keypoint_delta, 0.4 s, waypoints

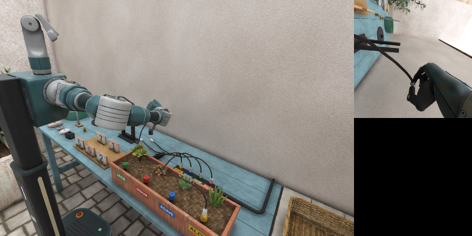R -95 391 991, 24 40 89, -84 -38 40, 2, tips 18 34 106, 18 59 109, 6 45 63, -10 43 56, -22 42 51. Base. Camera 690, 2 40 92, 100 -6 0

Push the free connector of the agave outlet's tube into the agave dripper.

R515455363522456507539447503t502521487i505479484m500500500r500500500l501499501 B500500500
